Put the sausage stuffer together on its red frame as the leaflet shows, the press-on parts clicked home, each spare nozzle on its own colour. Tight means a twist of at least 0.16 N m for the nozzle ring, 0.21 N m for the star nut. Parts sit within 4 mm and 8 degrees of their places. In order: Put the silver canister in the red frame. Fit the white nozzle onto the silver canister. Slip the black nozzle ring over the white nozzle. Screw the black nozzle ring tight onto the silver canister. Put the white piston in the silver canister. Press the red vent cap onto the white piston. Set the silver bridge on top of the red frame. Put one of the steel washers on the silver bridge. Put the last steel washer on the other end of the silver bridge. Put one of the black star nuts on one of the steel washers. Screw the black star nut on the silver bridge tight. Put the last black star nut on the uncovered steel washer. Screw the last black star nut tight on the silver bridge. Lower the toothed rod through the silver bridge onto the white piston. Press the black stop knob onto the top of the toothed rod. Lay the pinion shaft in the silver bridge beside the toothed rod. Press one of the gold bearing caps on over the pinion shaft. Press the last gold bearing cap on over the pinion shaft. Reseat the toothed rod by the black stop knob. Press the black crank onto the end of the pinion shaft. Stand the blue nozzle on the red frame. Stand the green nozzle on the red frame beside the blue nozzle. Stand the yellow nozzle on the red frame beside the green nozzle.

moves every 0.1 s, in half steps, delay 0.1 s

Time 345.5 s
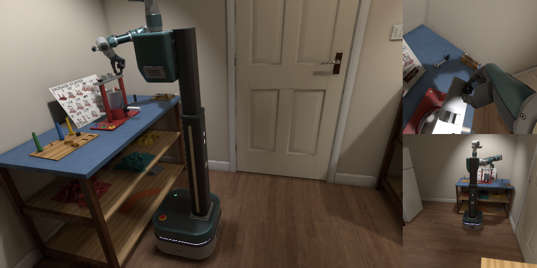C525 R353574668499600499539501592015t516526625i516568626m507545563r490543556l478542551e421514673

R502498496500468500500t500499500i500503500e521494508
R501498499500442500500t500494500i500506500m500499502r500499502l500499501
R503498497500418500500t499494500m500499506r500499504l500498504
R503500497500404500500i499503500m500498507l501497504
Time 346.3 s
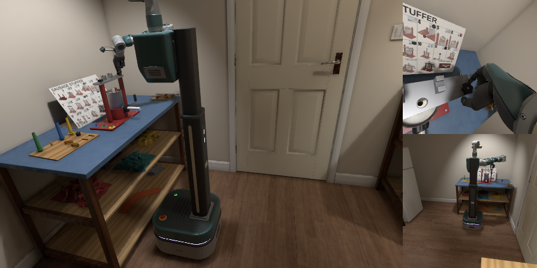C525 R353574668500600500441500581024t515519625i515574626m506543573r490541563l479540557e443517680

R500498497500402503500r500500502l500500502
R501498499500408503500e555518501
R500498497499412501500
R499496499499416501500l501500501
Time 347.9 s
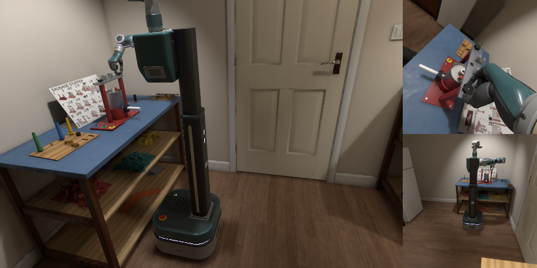C525 R353573668498600499460498408015t515526624i515568626m506544574r490540566l479539560e441523680

R503500497501524499500t502519495i503481494m500500497r500500497
R503498497500550500500t502522494i503479493m500500497l501500497
R504498499500576500500t502522493m500500497r500500497e561498507
R504498499500590500500m500500497r500500497l501501497
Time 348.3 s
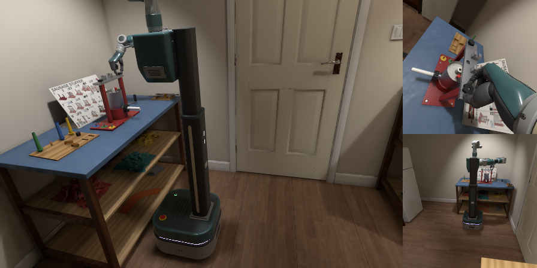C525 R353573668499600499439498421012t514528624i516566625m506544571r490540563l479539557e445524681

R503498497500590500500t504520494m500500497
R501498499501580501500m500500497r500500497l500500498
R501498499501570501500t504519494m500500497l500500498
R503498497501562501500m500500497r500501497l500500498
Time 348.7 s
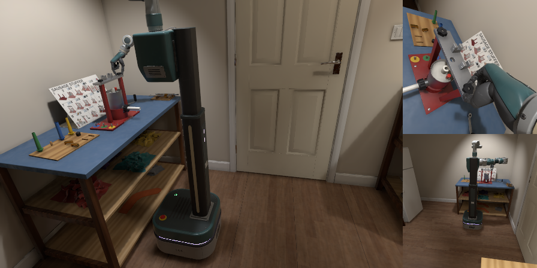C525 R353573668499600499405499470011t515529624i515567625m506544567r490540560l479540554e457524682

R503498497500558500500
R503498497500556500500m500501498r500501498l500501498
R503498497500556500500
R503498497500556500500
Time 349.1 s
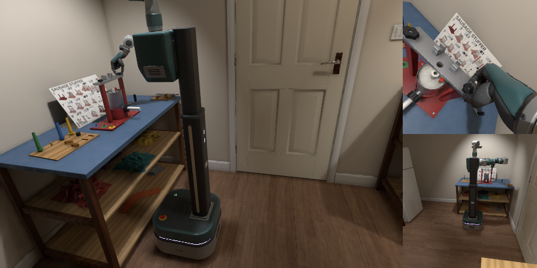C525 R353573668498600499401498511012t515529624i515567625m506545564r490541557l479541552e460524681

R503498497500556500500m500500499r500501499l500501499e483488499
R503498497500556500500
R504498499501558499500
R503500497501558499500
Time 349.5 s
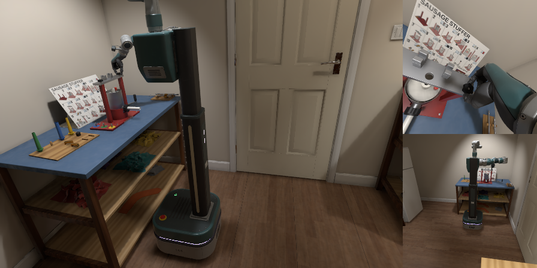C525 R353574668498600499413499549012t514529624i516567625m506545563r490542556l478542551e457522681

R503498497501556499500
R504498499500556500500
R504498499500556500500t507519494r499501499e449480492
R503498497500556497500
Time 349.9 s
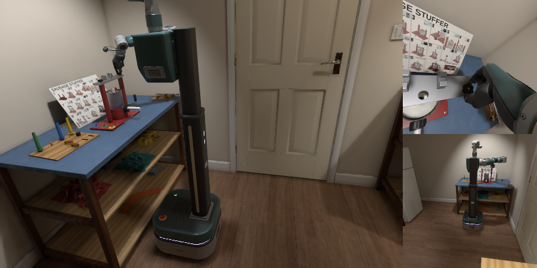C525 R353574668498600499440499580012t512529624i516566625m506545563r490542556l478542551e448520681

R503498497500548497500
R503498497500534500500t509520494
R504498496500522500500
R504498496500520500500
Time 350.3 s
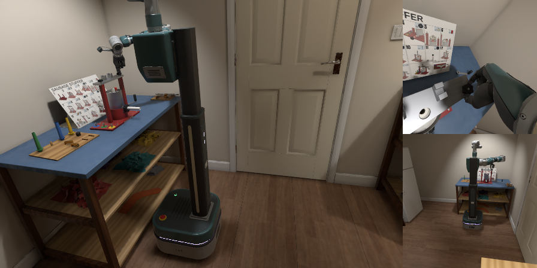C525 R353574668498600500466500594012t511529624i516566625m506545563r490543556l478542551e439517679

R504498496500520497500t512520494
R504498496500520497500
R504498496500520500500
R504498496500520500500
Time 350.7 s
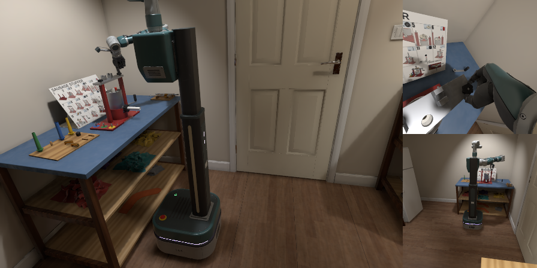C525 R353574668499600500479500598012t511528624i517566625m506545563r490543555l478542551e435517678

R503498494499520499500t513521493
R499498496501494501500
hold
Rt508520493i503483494
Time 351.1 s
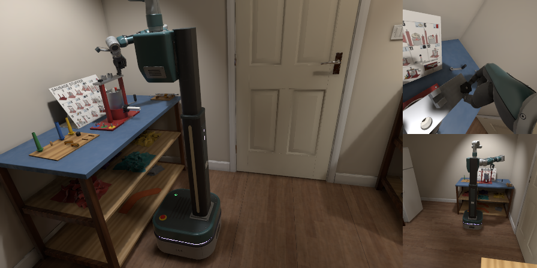C525 R355574668499600501482499598011t516529624i515564625m506545563r490543555l478542551e434517678

R492498497499498501500
hold
R493498495499512501500
R493498495500542500500
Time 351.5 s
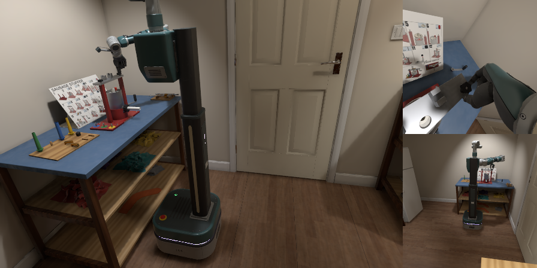C525 R354574668498600500483500598011t516529624i516564625m506545563r490543555l478542551e435517678

R492498494500552500500
R492498494501532501500
hold
R494496497t514520494i502482494
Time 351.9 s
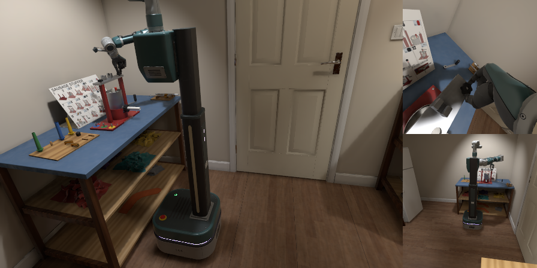C525 R354574668499600501509499600010t511530623i516564625m506545563r490543555l478542551e427517676

hold
R494498497499512501500e490492495
R494498497499538501500t515520493i502483494
R493496495499546501500e463486482
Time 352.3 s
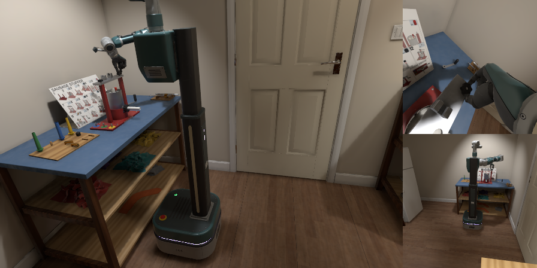C525 R354574668499600500516500599010t511529624i516564625m506545563r490543555l478542551e427516676

R492498497501528501500e475490487
R492496497500510503500
hold
hold
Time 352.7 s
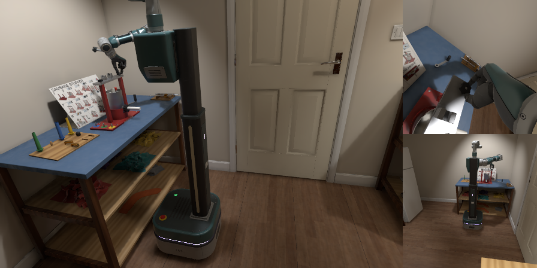C525 R355574668499600500533500594008t511531623i515563624m506545563r490543555l478542551e422515673

R487498501500530503500e477482486
R487496501501556501500e456468472
R486496499501546501500t506517495i503485495e466474477
R486496502t507518495i503483495
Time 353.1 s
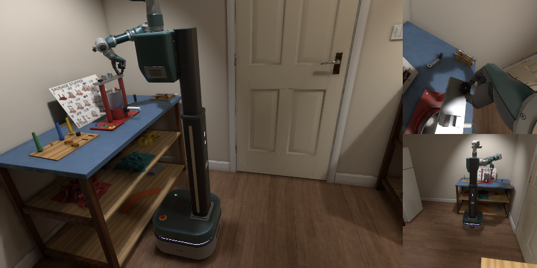C525 R355574667500600501555499584005t509532622i516561624m506545563r490543555l478542551e418512671

hold
hold
R499500499500500500500
hold
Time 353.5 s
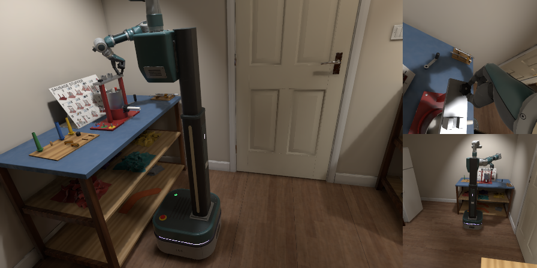C525 R355574667500600501558499581004t506534622i516561625m506545563r490543555l478542551e416510670

Rt510518495i503481493
hold
R500498497500500500500
hold
R499500499t510518494i503482493
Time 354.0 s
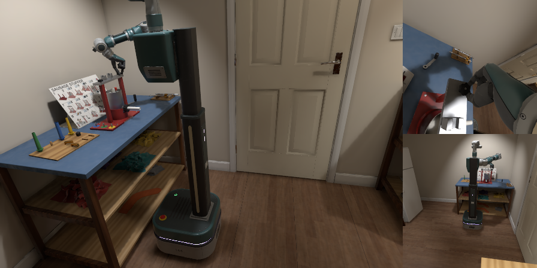C525 R355574667501600501558498581002t507535622i516559624m506545563r490543555l478542551e416510670

hold
Rt509518494
R492498500500498503500t509514496i501486495m500500501r500500501l500500501
R484496501498496504500t508501500i499499499m500500502r500500503l501498503
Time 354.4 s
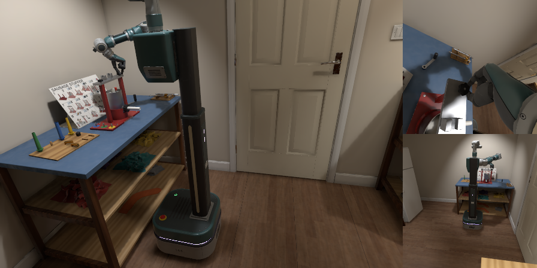C525 R356574667501600501559498581000t507536622i517558624m506545563r490543556l478542551e417510670

R483496502497496506500t508487502i498512501m500499507r500498508l501497505
R486498502498496504500t508484502i499514501m500499510r500498506l500498504
R490498501500480503500t511484502i499514501r500499503l500499503
R497500497499452501500t509490500i500507500m500500505r500500502
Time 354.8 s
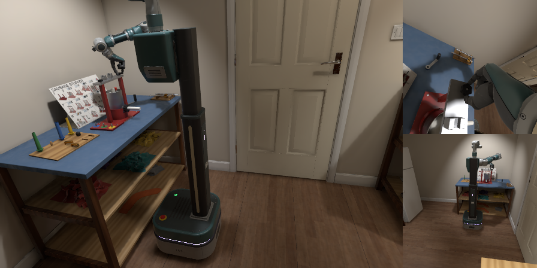C525 R353574668499600501556500583019t512523624i515570626m507543571r490541562l478539556e416510670

R506498497499426501500t502497500i500502500r500500502l501500502
R507496496499406501500t499501500i500499500e573500531
R504498496500396500500r500500502l501500502e585504531
R500498497500394500500
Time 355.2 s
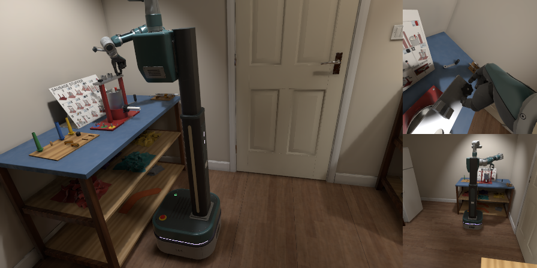C525 R353574668499600500502500600026t516518624i515574626m507543574r490541564l479539558e427510674

R500498497499394501500l500500502
R501498499500392503500r500499501
R501498499500394503500e597536515
R500498497499400501500
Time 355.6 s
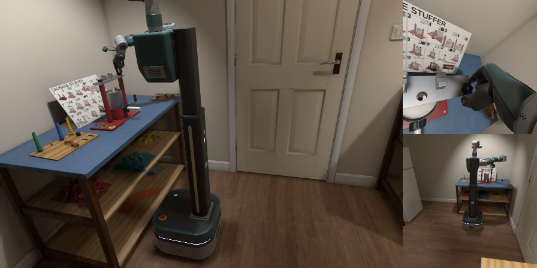C525 R354574668498600500431499572025t515519624i515574626m507543574r490540566l478539560e447516680

R499498499499408501500t500505500i500494500
R500500500500418503500
R500498500500440503500i500493500
R499496499499470501500t500504500
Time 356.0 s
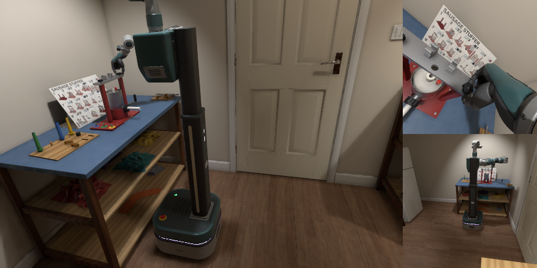C525 R353573668498600500401498517018t515523624i515570626m507543574r490540566l478539560e459521681

R500498497499492501500t499504500i500499499
hold
Rt500501500
R502498496500504500500t501506498i501489498m500500499r500500499l501500499
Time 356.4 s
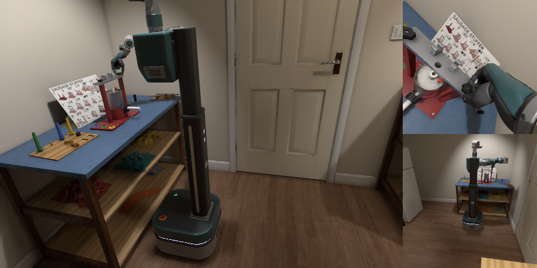C525 R353573669497600499400497509015t515527624i515569625m507543574r490540566l478539560e460522681

R502500496500512500500t502514496i503482496m500500497r500500497l501500497
R502500496500524500500t502520494i504477493
R503498497500540500500m500500497r500500497l501500497
R503498494500550500500m500500497r500500497l501500497e483486499
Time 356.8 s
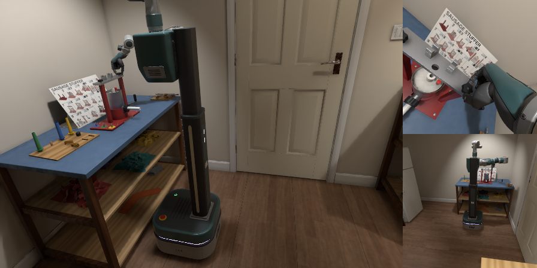C525 R353573669497600499402497522012t514528624i516566625m507544572r490540564l479539557e460522681

R503498494500554500500t504519494m500500497
R503498497500556500500t507519494m500500497r500500497l500500498
R504498499501556499500t509519494i501479493m500500497r500501497l500500498
R504498499501556499500
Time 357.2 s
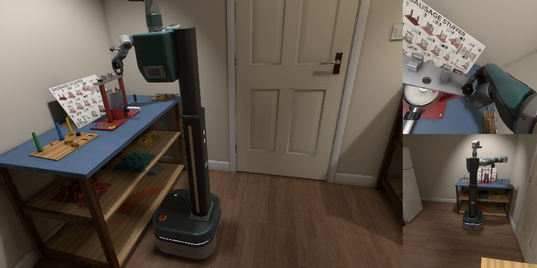C525 R353573668497600499418498557010t508529623i518566625m507544568r490540560l479539554e455519681

R506498497501556499500t513519495m500500497r500501498l500501498e454476493
R502498493500548500500
R498498491500534500500
R498498491499524499500t512517495i503482494m500501498r500501498l500501499
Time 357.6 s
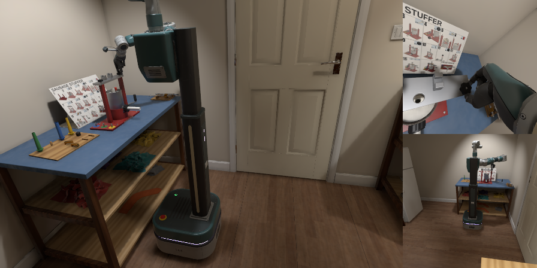C525 R354574669497600500444498583008t510531623i515564625m507544565r490541558l479540552e447515680

R498496491499520499500
R498496491500520500500t515517495l500501499
R496496490500518500500r499502499
R492496488500524500500
